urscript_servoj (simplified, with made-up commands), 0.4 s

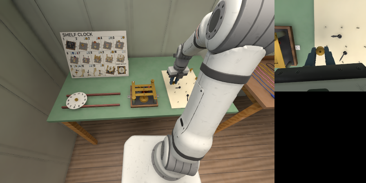R joints 11 15 120 0 44 -21, 482 -84 90, 1 0 -100, 17 -99 0, 22. Torso joints 410. Camera -2 150 625, 60 0 -80, 0 -100 0
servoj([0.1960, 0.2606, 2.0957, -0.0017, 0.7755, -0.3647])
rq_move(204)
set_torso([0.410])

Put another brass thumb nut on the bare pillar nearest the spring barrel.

servoj([0.0404, 0.0944, 2.2685, 0.0024, 0.7780, -0.5272])
rq_move(255)
